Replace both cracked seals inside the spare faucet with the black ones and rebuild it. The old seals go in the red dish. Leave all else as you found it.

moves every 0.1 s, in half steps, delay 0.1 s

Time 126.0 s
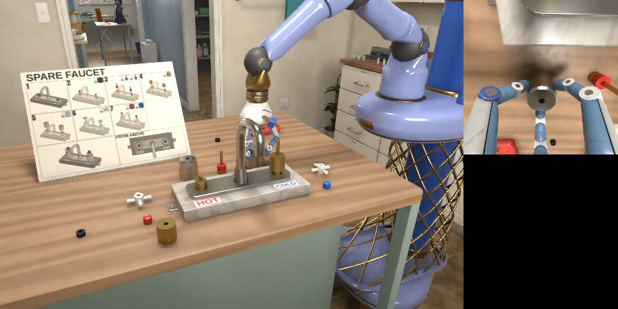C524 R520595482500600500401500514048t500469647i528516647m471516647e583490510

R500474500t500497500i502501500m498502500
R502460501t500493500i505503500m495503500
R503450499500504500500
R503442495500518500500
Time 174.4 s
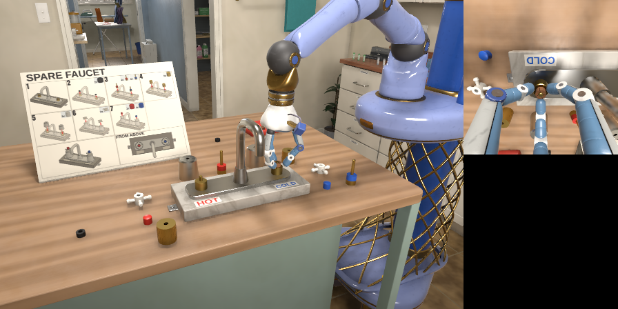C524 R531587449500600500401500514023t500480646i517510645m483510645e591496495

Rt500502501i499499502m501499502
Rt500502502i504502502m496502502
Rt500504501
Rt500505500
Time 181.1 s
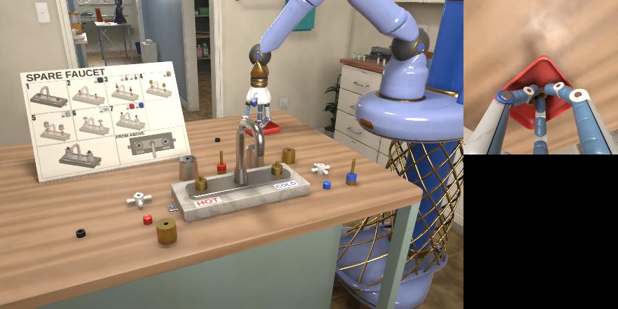C524 R526601550500600500428500570014t500488647i514508646m485508646e580479538

hold
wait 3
Rt500502499i498498499m502498499
R500500500498498499500t500501500i499500500m501500500
Rt500499500i501500500m499500500
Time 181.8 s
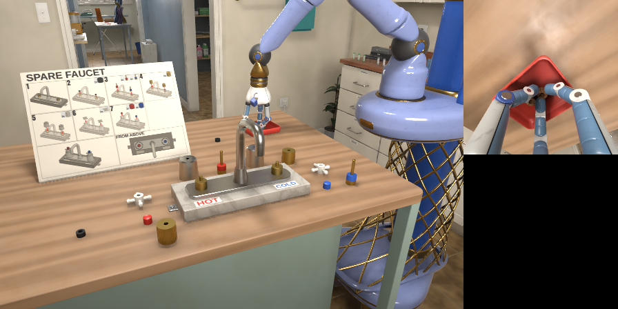C524 R526601550500600499428501569014t500488647i514508646m485508646e580479538

R500496500500502500500t500498500i502501500m499501500
R500486500t500497500i502501500m498501500
R500476500t500497500i503502500m497501500
R502462501t500492500i505503500m495503500
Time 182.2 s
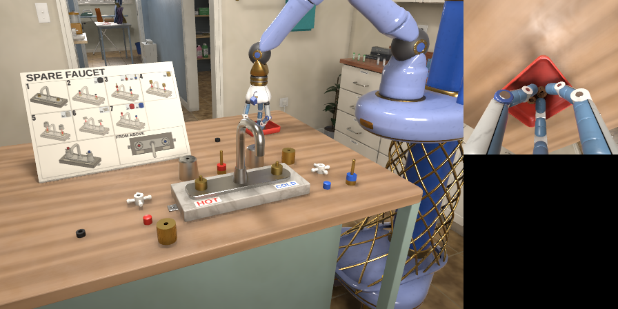C524 R526598550500600499428501570019t500485647i516509646m483509647e582478538

R498452499i503502500m497502500
R483454489t500495499i501501500m499501500
R465464477i499500501m501500500
R443476463
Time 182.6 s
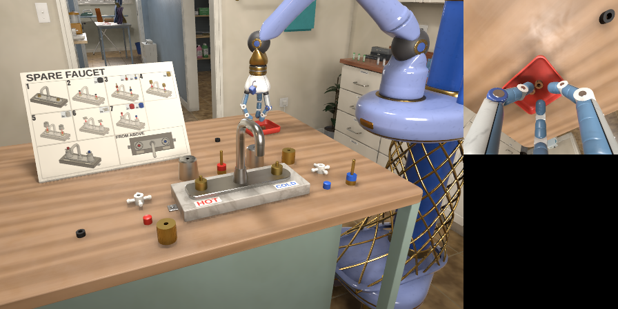C524 R522589548500600499428501570028t500478647i519511646m481511647e584475537

R426486452
R414496445
R411506441
R418514445
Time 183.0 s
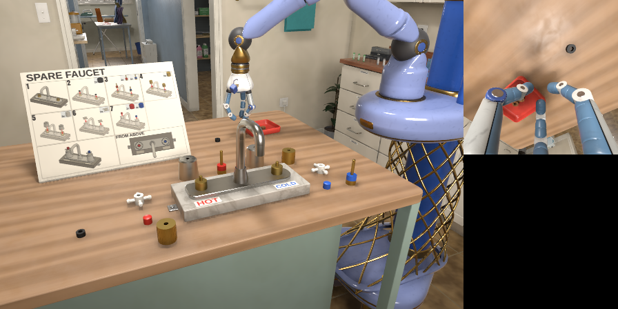C524 R507587538501600500428501570027t500478646i518511647m481511647e579483533

R428520453
R445526464
R460530474
R476524485
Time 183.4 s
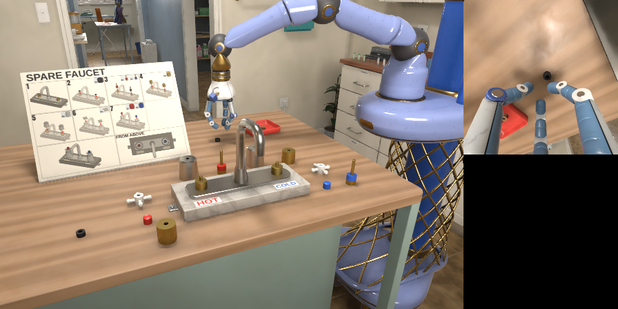C524 R492593528501600500428501570027t500478646i518511647m481511647e569504531

R489518494
hold
hold
hold
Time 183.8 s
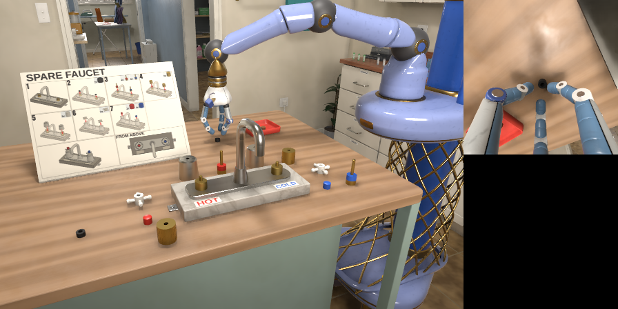C524 R491595528500600499428501570027t500478646i518511647m481511647e568507531

hold
hold
R498516499
R496530498502500501500
R496532498
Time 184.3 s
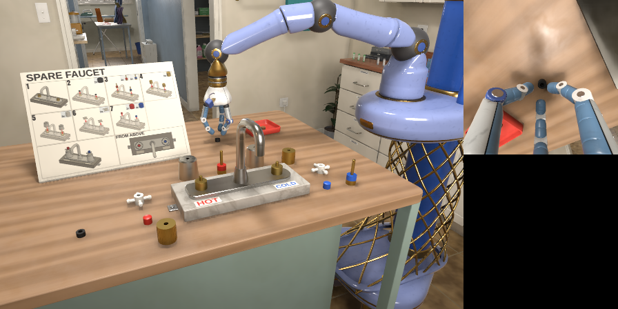C524 R491597527500600499428501570027t500478646i518511647m481511647e567509531

R498522499
R498512499
hold
hold
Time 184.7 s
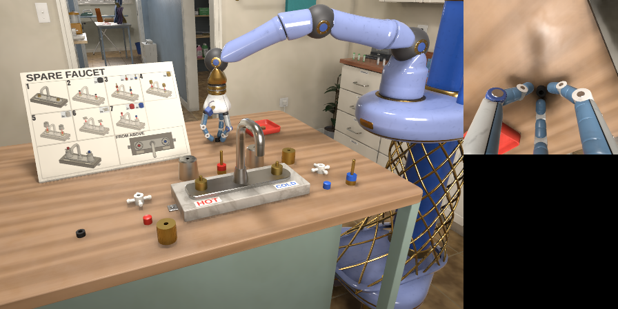C524 R490602527500600500428500570027t500478646i518511647m481511647e567511531

R502500501500498500500
hold
hold
hold
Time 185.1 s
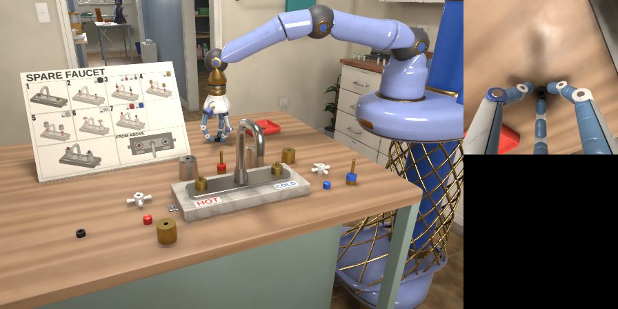C524 R490602527500600500428500569027t500478646i518511647m481511647e567511531

R500502500
R500504500
R500506500
R500506500
R500500500i501500500
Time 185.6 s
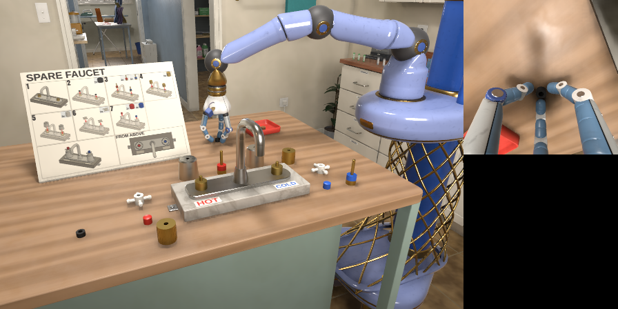C524 R490602527500600500428500569027t500478646i518510647m481511647e567511531

hold
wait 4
Rt500501500i499500500m501499500
Rt500504500i496498500m504497500
hold
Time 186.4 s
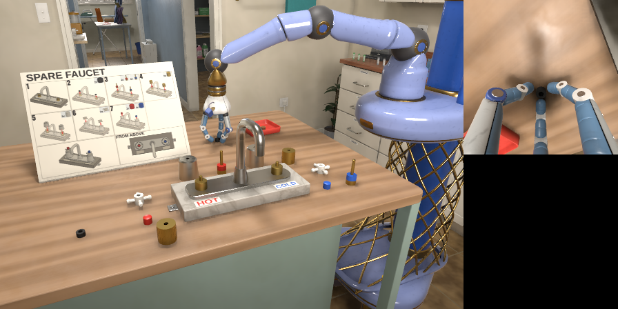C524 R490602527500600500428500569025t500479646i518510647m482510647e567512531

Rt500504500i496498500m504498500
Rt500504500i495497500m504498500
Rt500504500m504498500
Rt500504500i495497500m505498500
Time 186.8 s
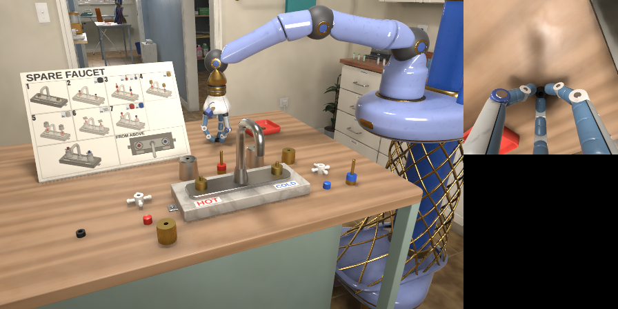C524 R490602527500600500428500569015t500484647i514508647m486508647e567511531

Rt500501500i498499499m502499499
Rt500503498i494497497m506497497
Ri494497496
Rm505497497
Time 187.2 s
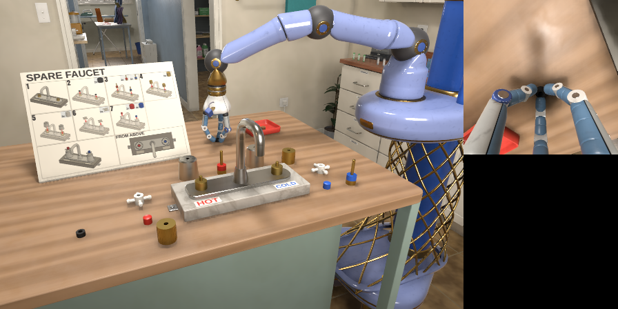C524 R490602527500600500428500569014t500485646i513507647m487507647e567511531

hold
Ri495498498
hold
R500490500
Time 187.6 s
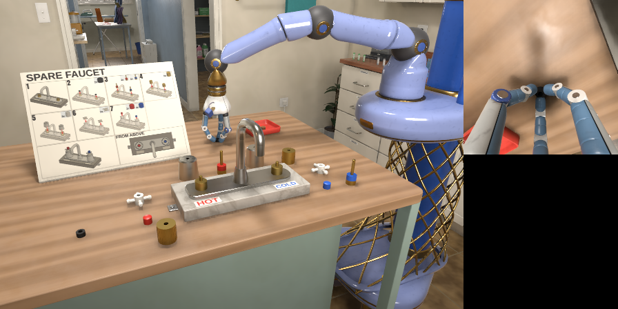C524 R490602527500600500428500569013t500485646i512507646m487507646e567512531

R500480500
R503466495500496500500
R508452486500490500500
R517444468500486500500
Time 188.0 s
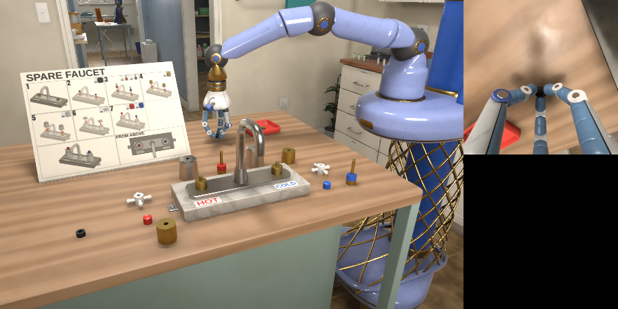C524 R491596526500600500425500567013t500485646i512507647m487507646e568507530

R526444451500486500500
R535448435501484498500
R540454424501484498500
R544460417500486500500
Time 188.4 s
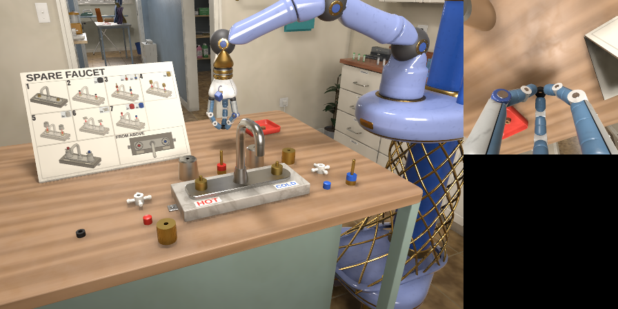C524 R498585513500600500418500558013t500485646i512507647m487507646e574496523

R546466413500486500500
R546470413501484498500
R546474413501484498500
R546478413498486499500
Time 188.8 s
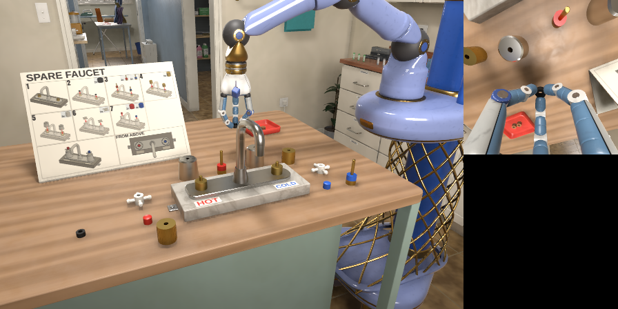C524 R507578494499600501412499548013t500485646i512507647m487507646e582489515

R547482412498486499500
R547484412501486498500
R548486410501484498500i496497498
R548488410500484500500
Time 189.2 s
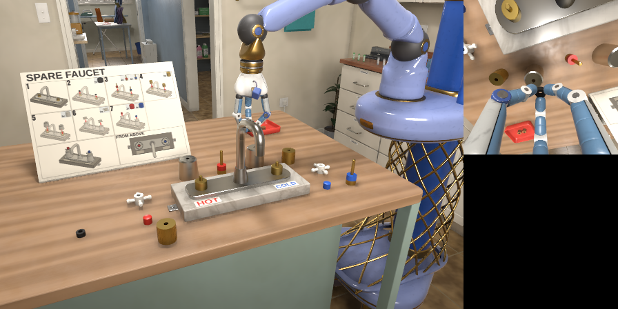C524 R518575475500600501408500538013t500485646i513507647m487507646e588486507

R547492412498486499500
R545496415498486499500
R541500422500484500500
R534504436500484500500
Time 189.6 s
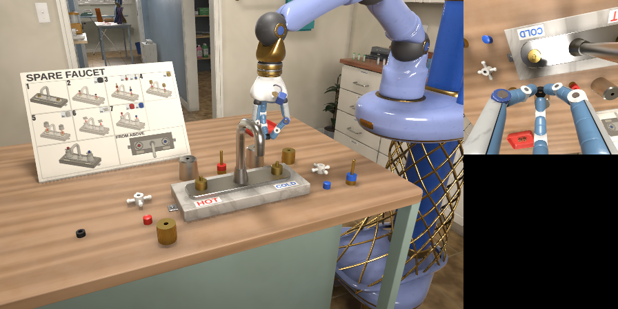C524 R527574457500600500404500527013t500485646i513506647m487507646e593488500

R525508452498486499500
R514510469498486499500
R509510482500484500500
R505506491500488500500
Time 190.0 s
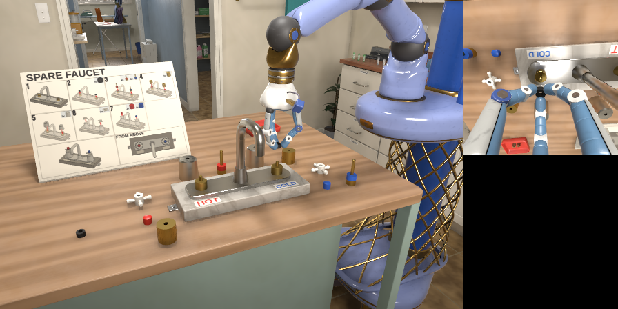C524 R531576450500600500401500517013t500485646i513506647m487507646e594491497

hold
hold
hold
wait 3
R499518502
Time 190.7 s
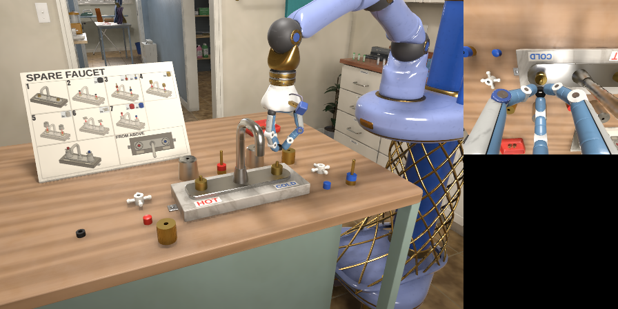C524 R531576449500600500401500515013t500485646i513506647m487507646e593491496

R497536501
R497538501
R500526500
R500512500
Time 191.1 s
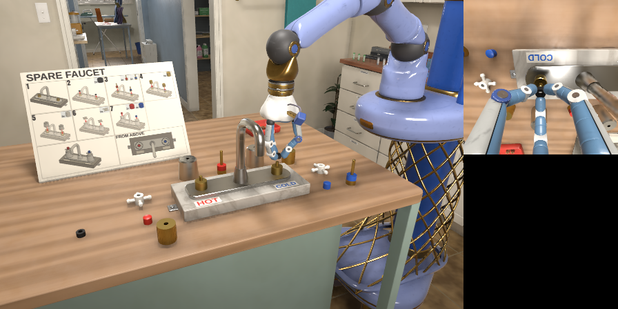C524 R531583450500600500401500515013t500485646i513506647m487507646e592494496

Rt500504499i495498498m503498499
hold
hold
Rm504497498
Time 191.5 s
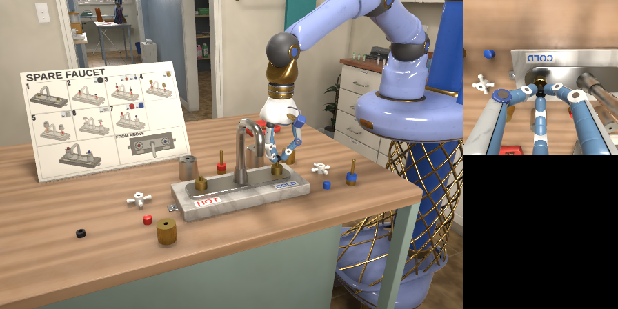C524 R531583449500600500401500515013t500485646i512507647m487507647e592494496

R500502500
R500506500
R502508501
R502508501
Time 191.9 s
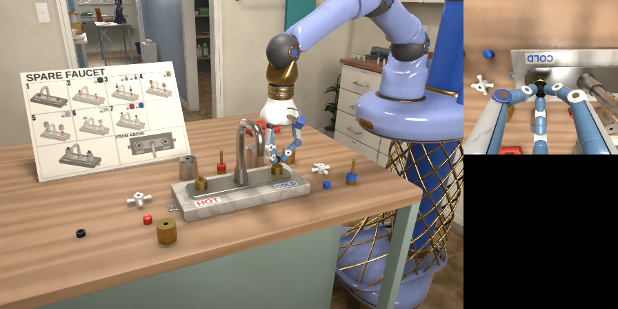C524 R531584449500600500401500515013t500485646i512507647m487507647e592494495

R500508500
R500510500
R500508500
R500508500
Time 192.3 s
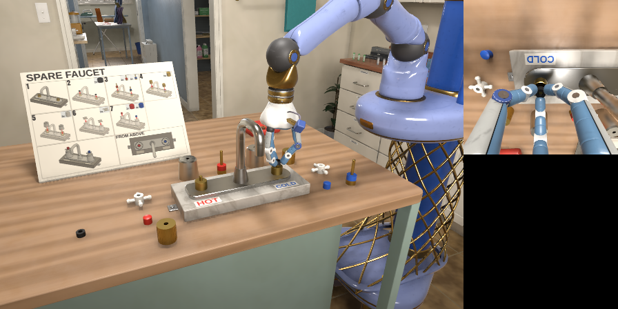C524 R531586450500600500401500515014t500485647i512507647m487507647e592495495

R500508500
R500508500
R500500500
Rt500503498m505498498
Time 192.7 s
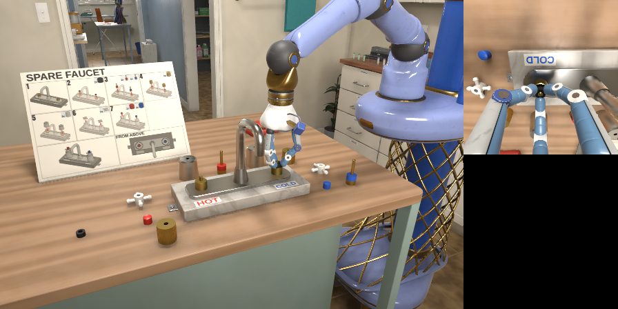C524 R531587449500600500401500515014t500485647i512507647m486507647e592496495

hold
hold
hold
hold
Ri496498498m505499498
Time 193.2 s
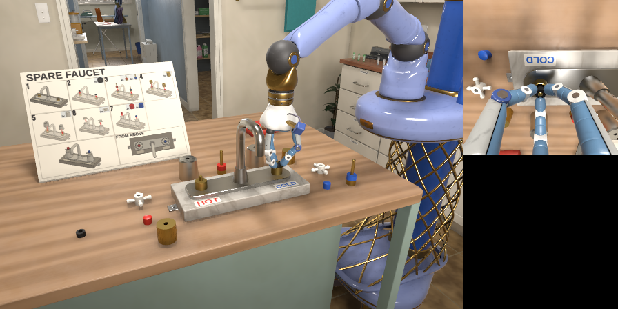C524 R531587449500600500401500515014t500485646i512507647m487507647e592496495

R500500500500498500500t500501499i499499499m502499499
Rt500499500i501500500m499500500
R500498500500502500500i501501500m499500500
R500490500t500498500i501501500m498501500
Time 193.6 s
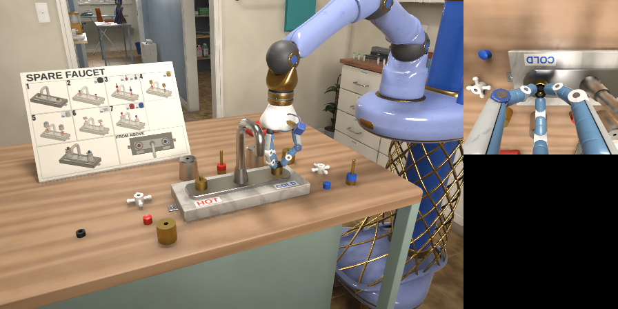C524 R531587449500600500401500514016t500484646i514508647m486507647e592496495

R502484501t500497500i502501500m498501500
R501476503t500495500i504502500m495503500
R502470501t500491500i509505500m492505500
R517466502
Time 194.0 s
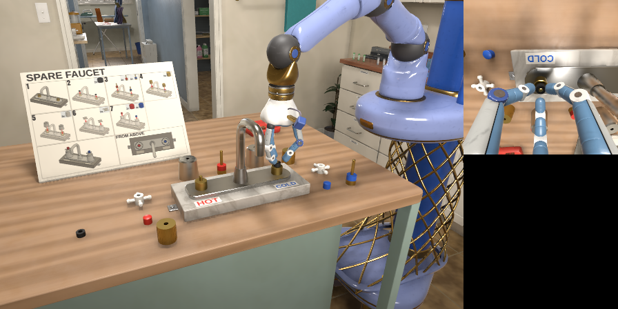C524 R531583450500600500401500515025t500478646i517510647m482510647e592493496

R539468503
R563472504
R580480507
R593486509
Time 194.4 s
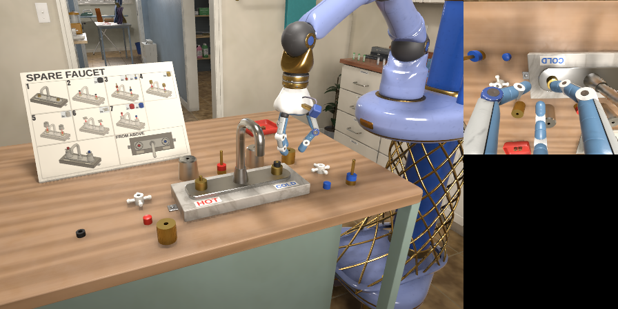C524 R543577450500600500401500515037t500473646i523513647m477513647e601481497

R600492508500500500500
R603496507
R600502508
R591508508
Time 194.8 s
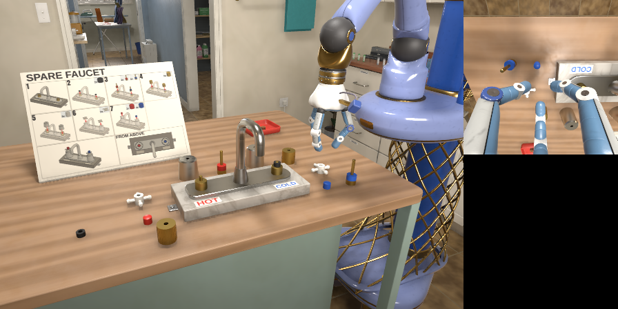C524 R565576452499600499401499515037t500473646i523513647m477513647e614469500

R580512507
R565514505
R548518503
R529516502
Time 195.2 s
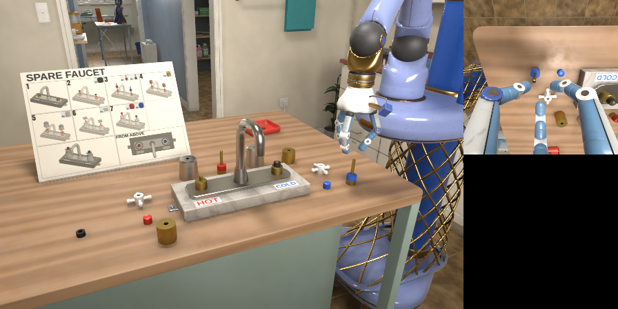C524 R579579454499600500401499515037t500473646i523513647m477513647e621465501

R512514502
hold
R500502500
hold
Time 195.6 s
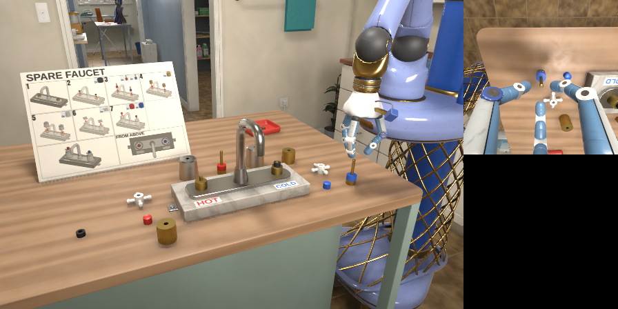C524 R581581454500600500401500515037t500473646i523513647m477513647e621466501

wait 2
R500516500
R500534500500498500500
R500550500
R500560500
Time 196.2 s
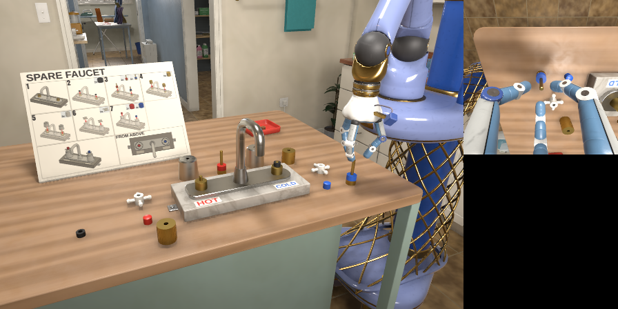C524 R581586454500600500401500514037t500473646i523513647m477513647e619469498

R500558500498500499500
R500548500
R500532500
R500518500
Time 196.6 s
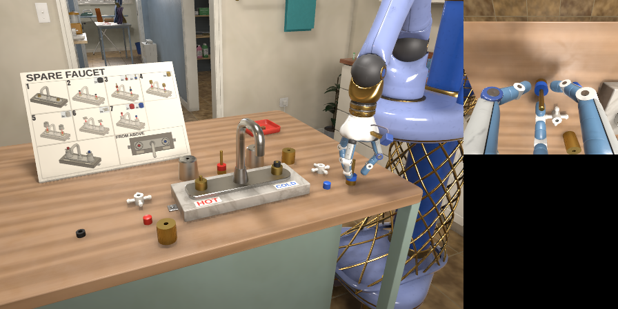C524 R581598454500600500401500514037t500473646i523513647m477513647e616474494

R500508500
hold
hold
hold
